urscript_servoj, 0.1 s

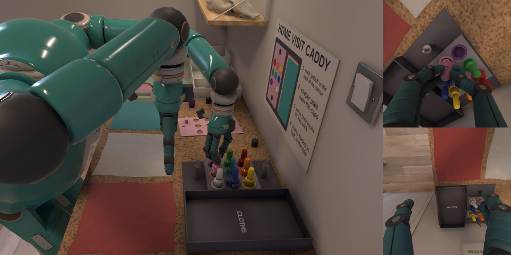R joints 99 91 -55 129 114 -98 -26, 353 -263 1051, 0 0 -100, 0 100 0, 126, tips 0 -75 146, 12 74 147, -12 74 147. L joints 107 24 -83 75 -87 80 118, 499 -64 871, 0 -2 -100, 71 70 -2, 7, tips 0 12 145, 12 -12 146, -12 -13 146. Torso joints 442. Base. Camera 354 -786 1411, 7 85 -52, 100 -7 3
servoj([1.7324, 1.5934, -0.9628, 2.2506, 1.9817, -1.7046, -0.4451]) # right
rq_move(0) # right
set_thumb([0.000, -0.075, 0.146]) # right
set_index([0.012, 0.074, 0.147]) # right
set_middle([-0.012, 0.074, 0.147]) # right
servoj([1.8703, 0.4167, -1.4496, 1.3061, -1.5127, 1.3933, 2.0541]) # left
rq_move(240) # left
set_thumb([0.000, 0.012, 0.145]) # left
set_index([0.012, -0.012, 0.146]) # left
set_middle([-0.012, -0.013, 0.146]) # left
set_torso([0.442])
set_base([0.000, 0.000, 0.0000])

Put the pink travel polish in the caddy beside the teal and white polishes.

servoj([1.8649, 0.4141, -1.4535, 1.3042, -1.5172, 1.3876, 2.0537]) # left
rq_move(255) # left
set_thumb([0.000, 0.002, 0.141]) # left
set_index([0.012, -0.005, 0.143]) # left
set_middle([-0.012, -0.004, 0.143]) # left
